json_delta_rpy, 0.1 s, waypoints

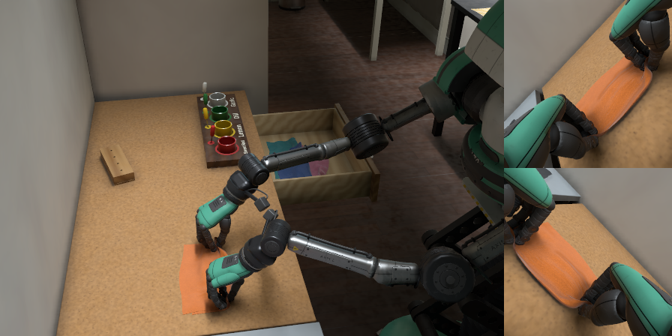R 719 -65 816, 4 1 -100, 97 25 4, 0, tips 14 36 126, 18 49 125, 5 48 125, -12 47 122, -27 49 110. L 706 98 816, 4 -1 -100, -97 25 -4, 0, tips 16 -36 125, 22 -49 125, 4 -49 126, -13 -47 122, -28 -49 109. Base. Camera 749 1000 1763, -10 -82 -56, -99 13 -1

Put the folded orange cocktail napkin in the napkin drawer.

{"right": {"position": {"x": -0.3, "y": -2.0, "z": 0.0}, "rotation": {"roll": -0.1, "pitch": 0.1, "yaw": -0.1}, "grip": 0.01, "thumb": {"thumb_x": 3.9, "thumb_y": 26.3, "thumb_z": -9.8}, "index": {"index_x": 1.2, "index_y": -11.9, "index_z": -5.1}, "middle": {"middle_x": 0.3, "middle_y": -6.3, "middle_z": -3.2}, "ring": {"ring_x": 0.0, "ring_y": -0.1, "ring_z": 0.0}, "little": {"little_x": -0.1, "little_y": -0.1, "little_z": 0.0}}, "left": {"position": {"x": 0.3, "y": 2.0, "z": -2.0}, "rotation": {"roll": 0.1, "pitch": 0.3, "yaw": 0.2}, "thumb": {"thumb_x": 1.2, "thumb_y": -24.6, "thumb_z": -9.6}, "index": {"index_x": -1.8, "index_y": 11.9, "index_z": -5.0}, "middle": {"middle_x": 0.9, "middle_y": 7.6, "middle_z": -3.7}, "ring": {"ring_x": 0.0, "ring_y": 0.1, "ring_z": 0.0}, "little": {"little_x": 0.0, "little_y": -0.1, "little_z": 0.0}}, "base": {"forward": 0.4, "left": 0.5, "turn_left": 0.0}}
